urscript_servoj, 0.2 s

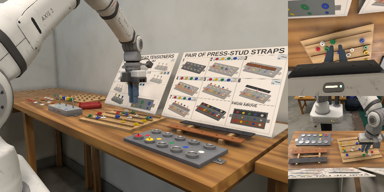R joints -31 44 73 0 63 27, 620 332 72, 0 -1 -100, 6 -100 1, 14. Torso joints 400. Camera 65 -409 212, 63 77 -13, 77 -64 -2
servoj([-0.5373, 0.7700, 1.2739, -0.0056, 1.1052, 0.4798])
rq_move(223)
set_torso([0.400])

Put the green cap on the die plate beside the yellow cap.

servoj([-0.5463, 0.8015, 1.2296, -0.0034, 1.1121, 0.4869])
